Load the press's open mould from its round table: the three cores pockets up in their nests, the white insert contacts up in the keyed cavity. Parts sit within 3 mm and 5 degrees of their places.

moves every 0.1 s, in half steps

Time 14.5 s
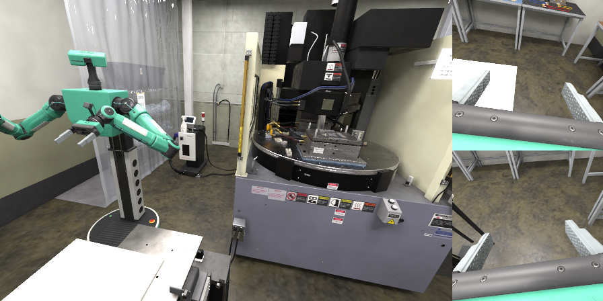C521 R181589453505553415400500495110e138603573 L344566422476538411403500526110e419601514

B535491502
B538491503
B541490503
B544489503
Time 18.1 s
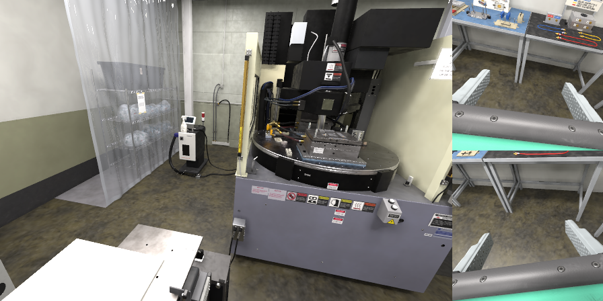C521 R127590221514553416401500484110e071603337 L292566209487538409401500515110e357601310

B540490503
B538491503
B534492502
B531492502
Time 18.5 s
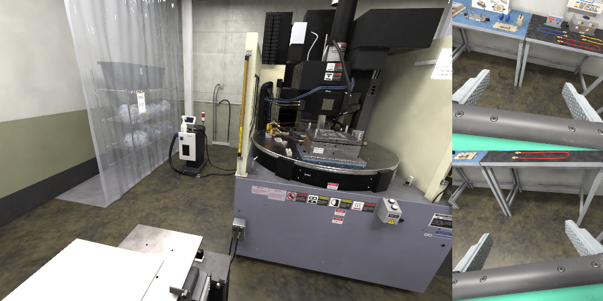C521 R124590205515553416401500483110e067603319 L289566193487538408401500514110e353601294

B528493502
B525494502
B522495502
B518496501
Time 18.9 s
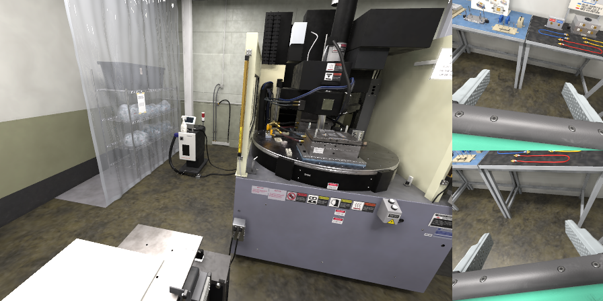C521 R122590193515553417402500482110e064603307 L287566183488538408401500513110e351601284

B515496501
B512497501
B508498501
B505499500
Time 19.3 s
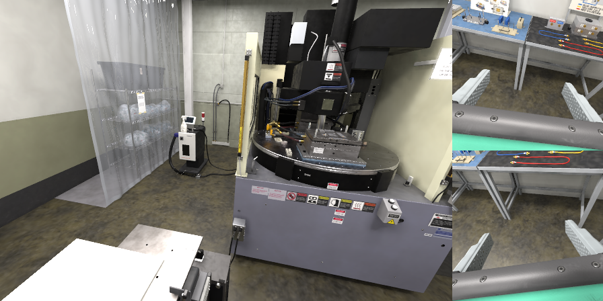C521 R121590188515553417402500482110e063603301 L287566179488538408401500513110e349601279

B503500501
B505500505
B513499512
B522499520
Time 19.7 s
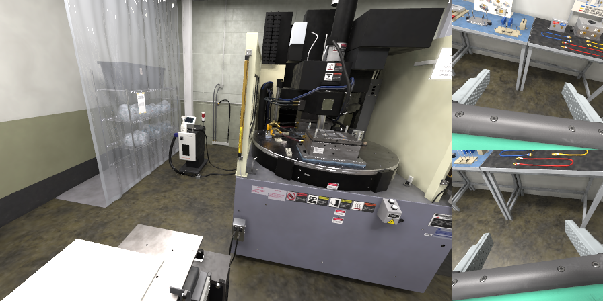C521 R125589183518553417402500479110e063603295 L291565178490538408401500510110e350601278

B530499527
B537498533
B543498539
B549498544
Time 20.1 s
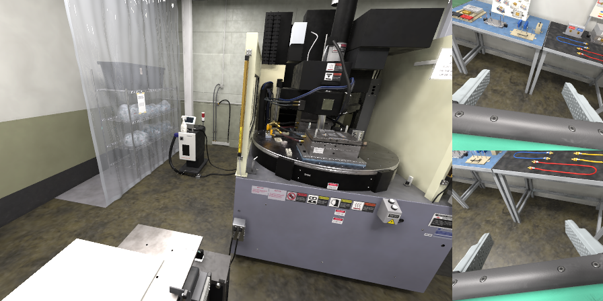C521 R141590156527553419405500469110e068603264 L307566169501538408400500500110e354601276

B553499548
B556499551
B558499553
B559499554
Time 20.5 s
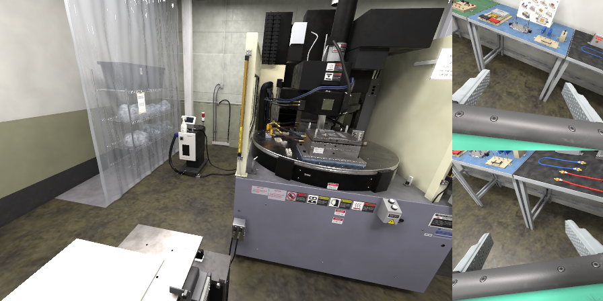C521 R171590122539553425411500454110e080603219 L332566161515538409401500484110e362601275

B559499553
B558498552
B554498550
B550499546
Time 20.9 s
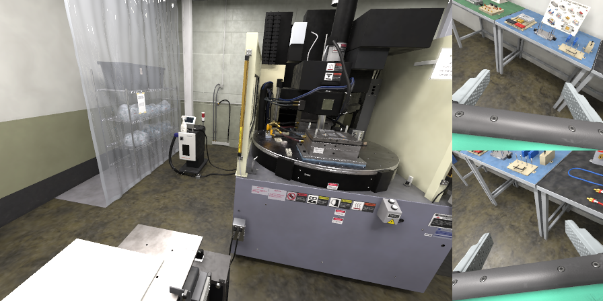C521 R204590094550553432420500441110e100603174 L357566158529538412405500468110e369601275

B546499542
B539498536
B533498530
B526499523
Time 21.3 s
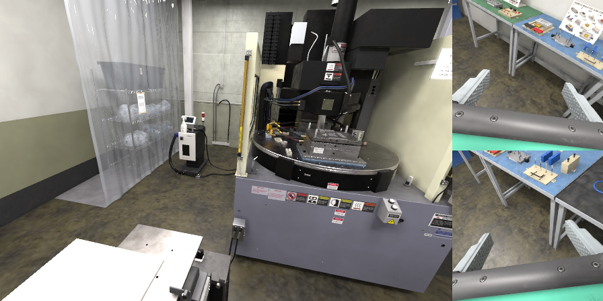C521 R229590078557553437426500433110e118603145 L375566158538538416409500459110e374601276

B518499516
B509500508
hold
B502500502
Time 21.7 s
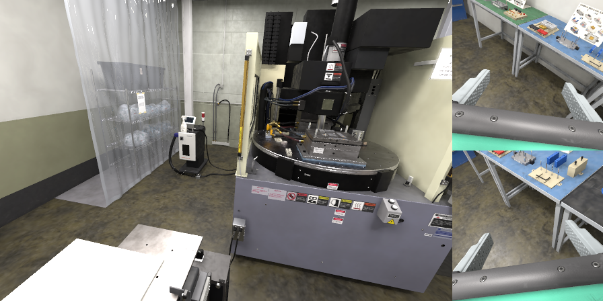C521 R235589076559553439428500431110e124603137 L378566159540538417410500456110e376601276

B505500503
B508501505
B511501507
B514501509
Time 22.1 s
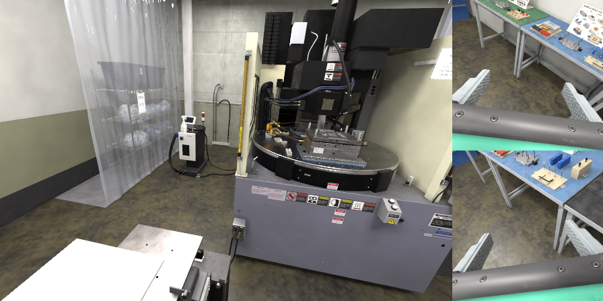C521 R241590072560553440429500429110e128603133 L383566158542538418411500455110e378601275

B517502511
B519502512
B522502514
B524503516
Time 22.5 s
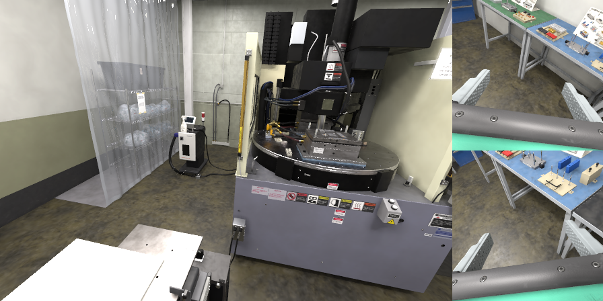C521 R253589066562553442432500427110e138603122 L392566157545538419413500451110e382601274

B527503518
B530503519
B532503520
R499498502 B534504522
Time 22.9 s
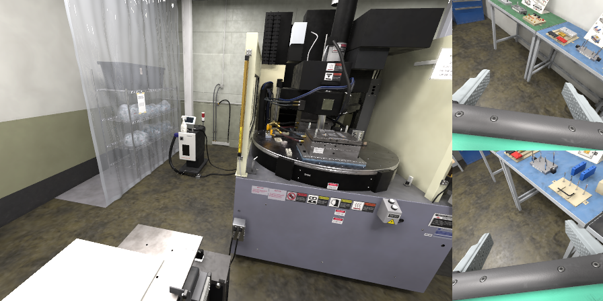C521 R273590057566553446437500423110e154603107 L406566157550538422416500446110e388601273

B537505524
B539505526
B541505527
B543505528
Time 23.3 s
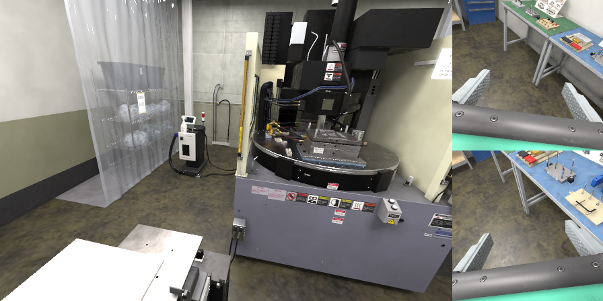C521 R300589048570553452443500418110e176603089 L424566158556538427421500439110e397601273

B546505529
B548505531
B549506532
B552507534
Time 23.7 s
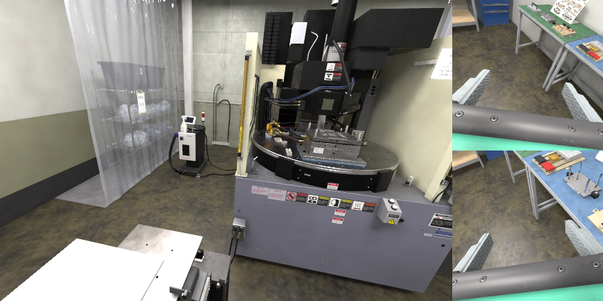C521 R333589040574553459451500413110e205603068 L446566161563538432427500432110e407601273

B553507534
B554507535
B555507536
B557507537
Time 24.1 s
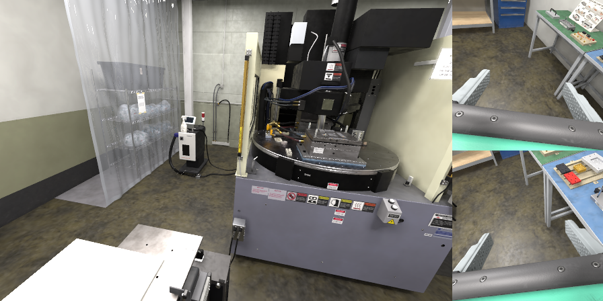C521 R371589034578553467461500408110e241603049 L470566168570538440435500424110e420601274

B559507538
B561508539
B561508540
B561508540
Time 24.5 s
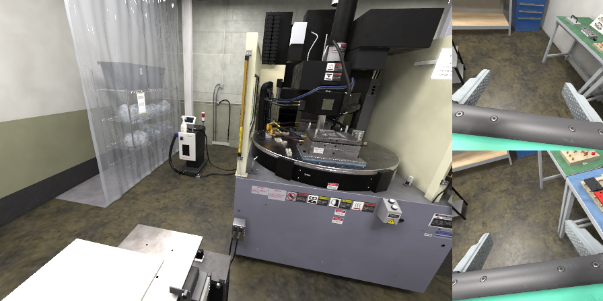C521 R414590033582553477473500404110e282603032 L496566177577538449445500417110e433601277

B563508541
B564508542
B565508542
B565509542
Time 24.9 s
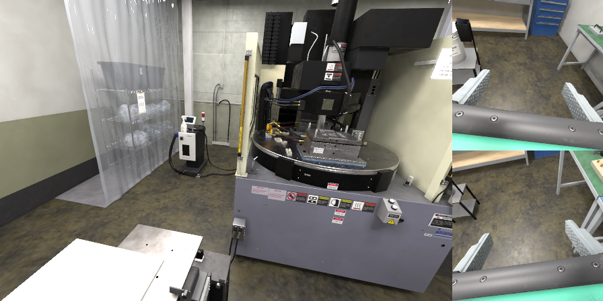C521 R454590036584553486484500401110e329603019 L519566189582538458454500411110e446601282

B566509543
B565509543
B566509543
B565508542
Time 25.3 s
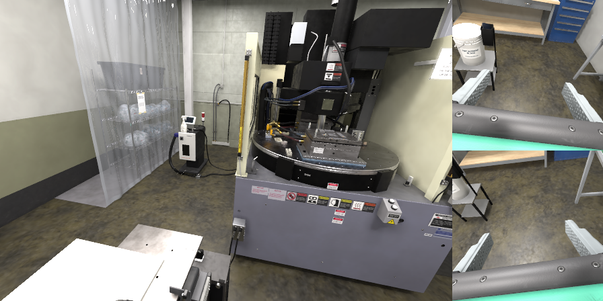C521 R505589048585553499499500400110e378603013 L546566209588538471468500405110e459601289

B566508542
B566509543
B565509543
B565509542
